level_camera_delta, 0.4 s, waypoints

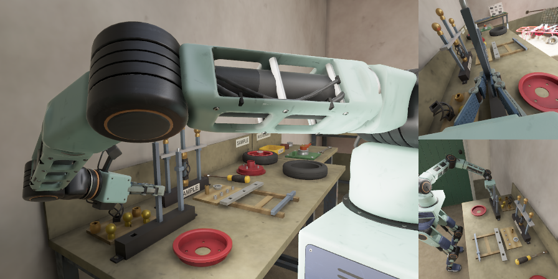R -152 237 692, 55 35 76, 81 0 -59, 11. Base. Camera 369, 0 15 99, 100 3 0

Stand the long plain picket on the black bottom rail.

R500501500500500500517 B500500500
